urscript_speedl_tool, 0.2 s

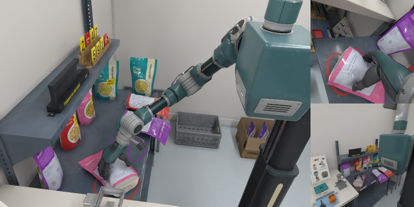R -118 799 695, 10 99 6, -84 12 -53, 95, tips 15 -8 124, 22 102 125, 4 102 125, -12 102 122, -28 100 105. Base. Camera 850, 3 55 84, 100 -5 0

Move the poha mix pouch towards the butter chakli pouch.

speedl(in_tool([-0.004, -0.014, 0.007, -0.02, 0.14, 1.14]), a=5)
rq_move(7)
set_thumb([0.000, 0.000, 0.000])
set_index([0.000, 0.000, 0.000])
set_middle([0.000, 0.000, 0.000])
set_ring([0.000, -0.005, 0.001])
set_little([0.000, 0.000, 0.000])
set_base([0.000, 0.000, 0.00])
